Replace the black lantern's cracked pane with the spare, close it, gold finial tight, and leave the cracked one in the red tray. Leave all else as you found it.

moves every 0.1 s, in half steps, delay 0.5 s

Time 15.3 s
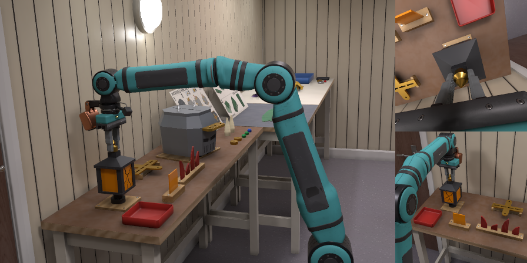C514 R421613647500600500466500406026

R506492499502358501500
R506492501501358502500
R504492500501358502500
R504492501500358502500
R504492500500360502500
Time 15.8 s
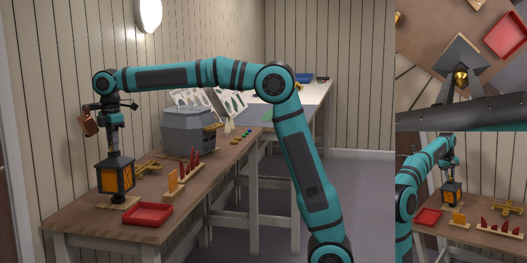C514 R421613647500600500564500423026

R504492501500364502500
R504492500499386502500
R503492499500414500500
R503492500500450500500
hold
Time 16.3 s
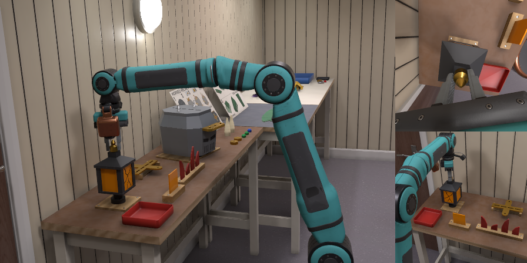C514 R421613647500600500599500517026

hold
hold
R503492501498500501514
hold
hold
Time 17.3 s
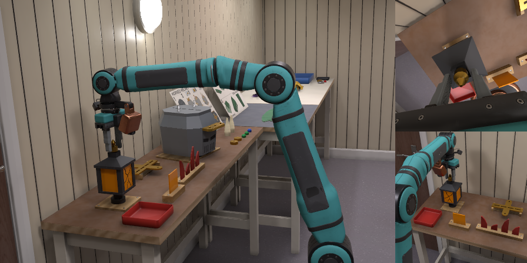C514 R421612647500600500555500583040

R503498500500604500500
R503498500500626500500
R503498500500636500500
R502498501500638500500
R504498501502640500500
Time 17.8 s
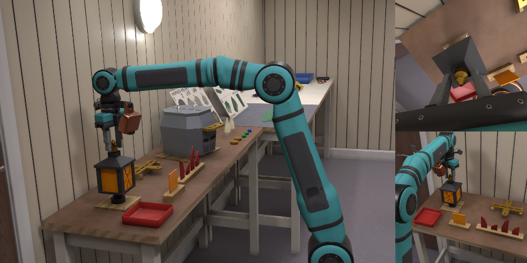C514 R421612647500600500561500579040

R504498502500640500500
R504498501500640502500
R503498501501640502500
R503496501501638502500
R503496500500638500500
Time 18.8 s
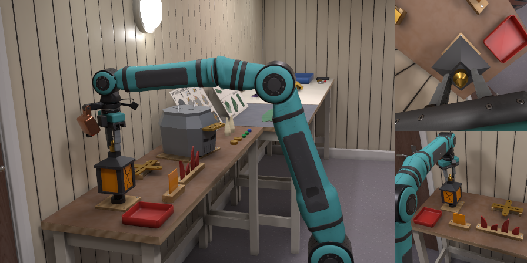C514 R421613647500600500552500415040

R503498501503640501500
R503496500503638500500
R503496500502638501500
R503498499500638500500
R504498501500640500500
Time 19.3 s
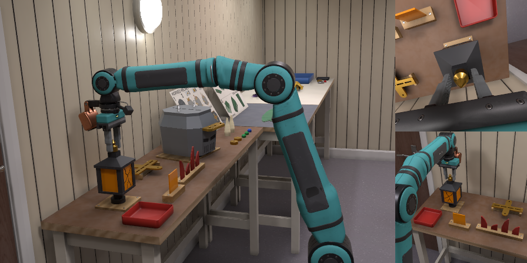C514 R421613647500600500452500412040

R502498500500640500500
R502498502500640500500
R503498501500626500500
R503498501500604500500
R503498500500570500460
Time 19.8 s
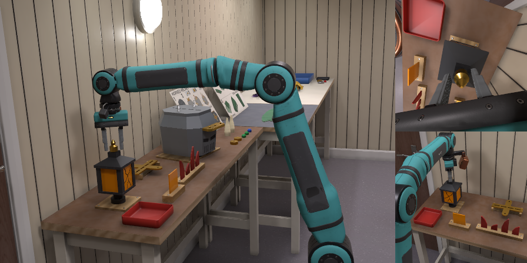C514 R421613647500600500400500497040

R503496500500538500500
hold
hold
R503496499498486499500
R503496499498464499500
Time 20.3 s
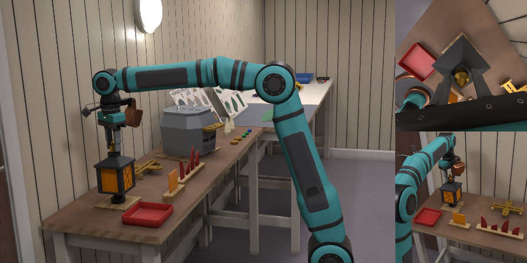C514 R421613647500600500442500581040

R503496499498430499500
R503496499498398499500
R504496498498374499500
R504496499499362499500
R504494499499360498500
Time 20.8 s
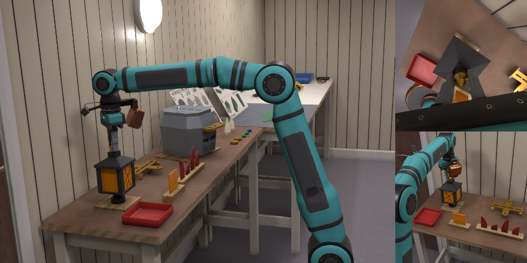C514 R421613647500600500455500589027

R504494498499358498500
R504494499500358498500
R504494498500358500500
R504494499500358500500
R505494498500358500500
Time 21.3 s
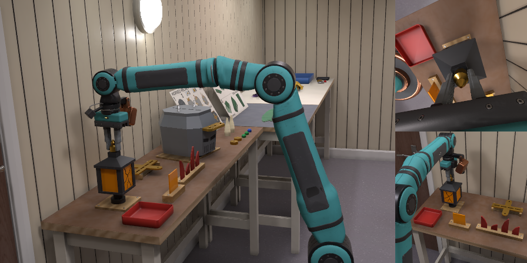C514 R421613647500600500407500538027

R506494499500358500500
R504494499500360500500
R504494500500360500500
R504494499500358500500
R504492500500358500500
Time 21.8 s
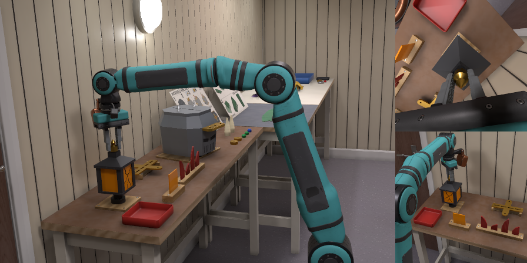C514 R421613647500600500421500439027

R504492499500358500500
R504492499500358500500
R505492499500358500500
R506492500500358500500
R504492499500360500500
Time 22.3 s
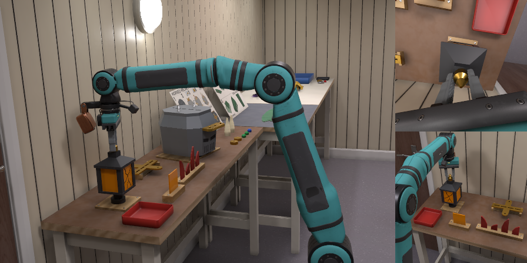C514 R421613647500600500513500401027

R504492500500360500500
R504492499500360500500
R504490500500360500500
R504490499500370500500
R504490500500392500500
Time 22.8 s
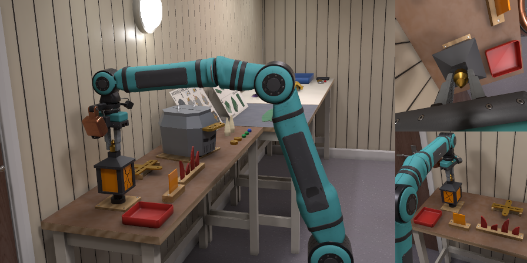C514 R421613647500600500596500472027

R503490500500424500500
R504490499500460500500
hold
hold
hold
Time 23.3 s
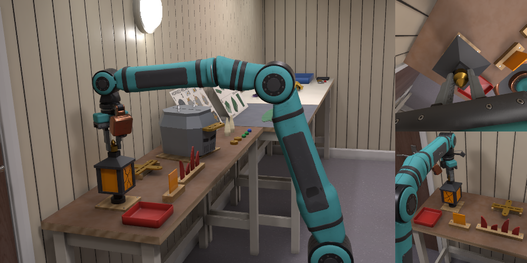C514 R421613647500600500580500560027

R504490499500500500513
hold
R503494501
hold
R501500502500512500500
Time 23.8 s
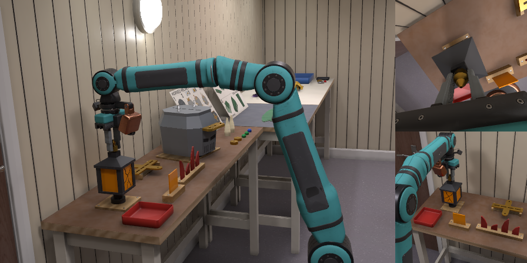C514 R421613647500600500555500583027

R503498501498532501500
R503498501498564501500
R503498500500598500500
R503498500500622500500
R503498500500634500500
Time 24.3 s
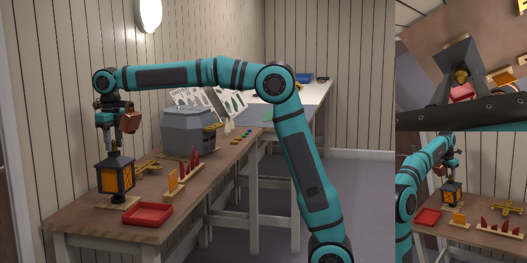C514 R421612647500600500555500583040

R504498502500638500500
R504498501500640500500
R502498502500640500500
R502498500500640502500
R503496501501640502500
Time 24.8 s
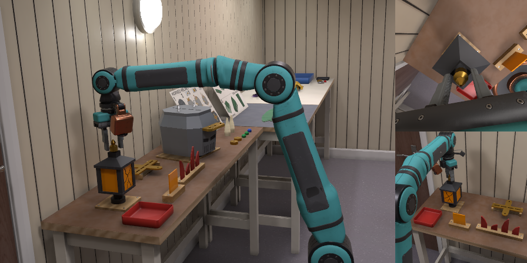C514 R421612647500600500589500546040

R504498500501640502500
R503496500500638500500
R503498499500638500500
R502498501500638500500
R504498501500640500500
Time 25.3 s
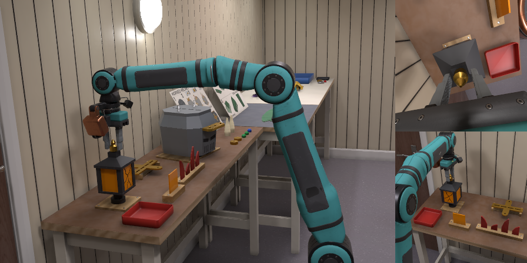C514 R421613647500600500584500446040

R504498500500640500500
R502498501500640500500
R503498501502638499500
R503498500502638499500
R503498500502640501500
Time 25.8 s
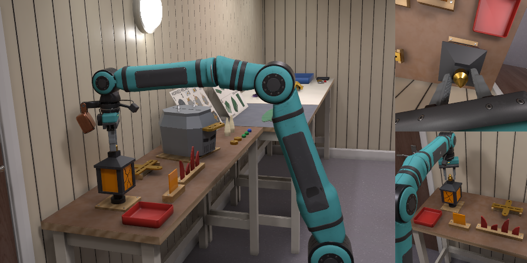C514 R421613647500600500496500400040

R503498499502640501500
R502496501500640500500
R502496500500638500500
R502498502500638500500
R503498501500630500500
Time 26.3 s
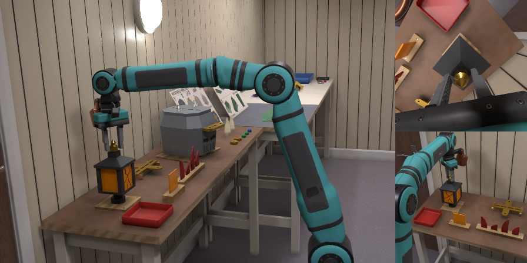C514 R421613647501600500412500453040

R503498501500610500500
R503498500500578500460
R503498500500544500500
hold
hold
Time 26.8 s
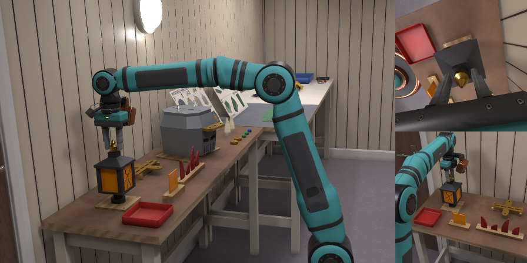C514 R421613647500600500415500553040

R503496499498490499500
R503496499498468499500
R503496499500438500500
R503496499500404500500
R504496498498380499500
